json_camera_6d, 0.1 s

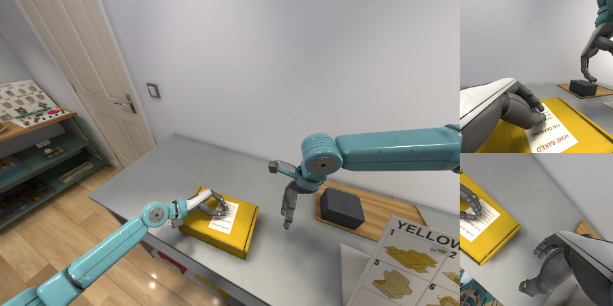R 162 185 441, -22 97 9, 30 -2 95, 62, tips 15 8 125, 21 86 125, 4 86 125. L -23 205 547, 77 57 28, -37 76 -54, 2, tips 15 -38 124, 21 -55 125, 4 -54 125. Base. Camera 604, 0 -77 -63
{"right": {"position": [0.162, 0.185, 0.441], "rotation": [-0.929, -0.235, 0.286, 0.300, -0.025, 0.954], "gripper": 0.062, "thumb": [0.015, 0.008, 0.125], "index": [0.021, 0.086, 0.125], "middle": [0.004, 0.086, 0.125]}, "left": {"position": [-0.023, 0.205, 0.547], "rotation": [0.522, -0.311, -0.794, -0.365, 0.760, -0.538], "gripper": 0.002, "thumb": [0.015, -0.038, 0.124], "index": [0.021, -0.055, 0.125], "middle": [0.004, -0.054, 0.125]}, "base": [0.000, 0.000, 0.000]}

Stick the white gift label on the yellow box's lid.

{"right": {"position": [0.162, 0.185, 0.442], "rotation": [-0.929, -0.235, 0.286, 0.300, -0.024, 0.954], "gripper": 0.063, "thumb": [0.015, 0.008, 0.125], "index": [0.021, 0.086, 0.125], "middle": [0.004, 0.086, 0.125]}, "left": {"position": [-0.024, 0.205, 0.547], "rotation": [0.527, -0.313, -0.790, -0.367, 0.755, -0.544], "gripper": 0.007, "thumb": [0.015, -0.035, 0.124], "index": [0.021, -0.058, 0.125], "middle": [0.004, -0.062, 0.127]}, "base": [0.000, 0.000, 0.000]}
